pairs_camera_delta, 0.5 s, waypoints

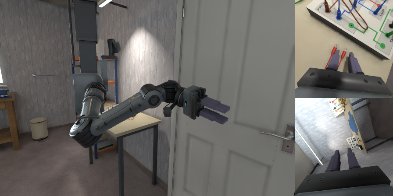R 208 45 408, 58 32 -75, 9 89 46, 25. L -581 114 1893, 50 86 -10, -45 16 -88, 30. Base. Camera 1355, 2 -98 -20

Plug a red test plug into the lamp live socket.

R: position x=+0 y=+0 z=+0 rotation rx=+0.0 ry=+0.1 rz=+0.0 | L: position x=+3 y=+31 z=+5 rotation rx=-1.6 ry=+0.7 rz=-3.6 | base forward=+0 left=+0 turn_left=+0.0
